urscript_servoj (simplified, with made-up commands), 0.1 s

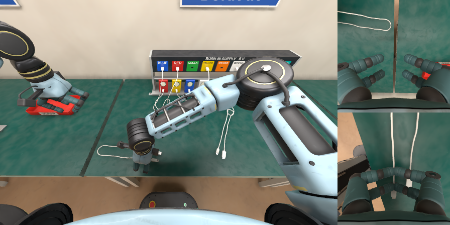R joints 103 -2 -109 109 93 -62 118, 282 100 27, 1 10 -100, 99 -15 0, 0, tips 19 -4 108, 19 6 109, -19 5 109, -19 -6 108. L joints 134 77 -116 113 105 -102 -54, 400 347 211, 0 0 -100, -1 100 0, 34, tips 19 25 110, 19 -25 109, -19 -25 109, -19 25 110. Torso joints 622. Base. Head 0 50. Camera 130 2 518, 64 0 -77, 0 -100 0
right: servoj([1.7933, -0.0365, -1.9094, 1.9109, 1.6265, -1.0837, 2.0565])
right: rq_move(255)
right: set_thumb([0.019, -0.004, 0.108])
right: set_index([0.019, 0.006, 0.109])
right: set_middle([-0.019, 0.005, 0.109])
right: set_ring([-0.019, -0.006, 0.108])
left: servoj([2.3460, 1.3366, -2.0324, 1.9787, 1.8411, -1.7749, -0.9349])
left: rq_move(178)
left: set_thumb([0.019, 0.025, 0.110])
left: set_index([0.019, -0.025, 0.109])
left: set_middle([-0.019, -0.025, 0.109])
left: set_ring([-0.019, 0.025, 0.110])
set_torso([0.622])
set_base([0.000, 0.000, 0.0000])
set_head([0.0007, 0.8741])

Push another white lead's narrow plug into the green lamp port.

right: servoj([1.7900, -0.0282, -1.9122, 1.9092, 1.6276, -1.0809, 2.0456])
right: set_thumb([0.019, 0.002, 0.103])
right: set_index([0.019, -0.004, 0.101])
right: set_middle([-0.019, -0.005, 0.101])
right: set_ring([-0.019, 0.004, 0.101])
left: servoj([2.3398, 1.3209, -2.0346, 1.9679, 1.8437, -1.7681, -0.9336])
left: set_index([0.019, -0.025, 0.110])
left: set_ring([-0.019, 0.025, 0.109])
set_base([0.008, -0.004, 0.0000])
set_head([-0.0005, 0.8733])
